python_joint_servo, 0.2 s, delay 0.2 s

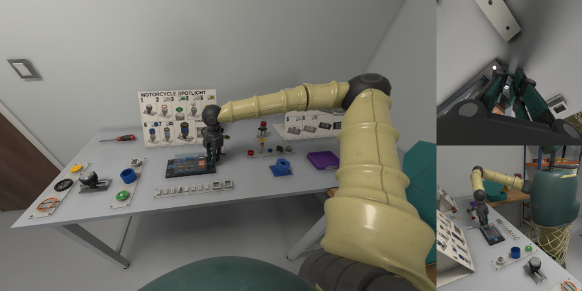R joints 118 50 62 121 102 76 -47, 624 -187 33, 0 0 -100, -92 -39 0, 14. Torso joints 494. Base. Head -20 39. Camera 131 -30 533, 73 -27 -63, -34 -94 0
arm.servo_j([2.057, 0.865, 1.079, 2.112, 1.788, 1.326, -0.828])
arm.gripper.move(0.014)
torso.move(0.494)
base.move(0.000, 0.000, 0.000)
head.move(-0.350, 0.680)

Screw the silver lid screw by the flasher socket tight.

arm.servo_j([2.024, 0.848, 1.115, 2.087, 1.782, 1.341, -1.539])
